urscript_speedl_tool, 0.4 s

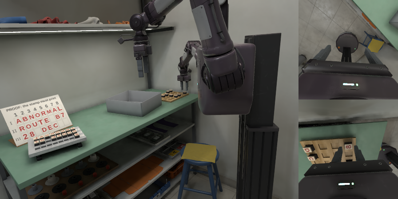R 274 414 1695, 0 100 0, 74 0 -67, 38. L -35 126 890, 0 100 0, 17 0 99, 110. Base. Camera 469, -2 27 96, 100 8 0

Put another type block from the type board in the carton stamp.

speedl(in_tool([-0.001, 0.002, 0.043, 0.00, 0.00, 0.00]), a=5) # right
rq_move(168) # right
speedl(in_tool([0.000, 0.000, 0.000, 0.00, 0.00, 0.00]), a=5) # left
rq_move(0) # left
set_base([0.000, 0.000, 0.000])
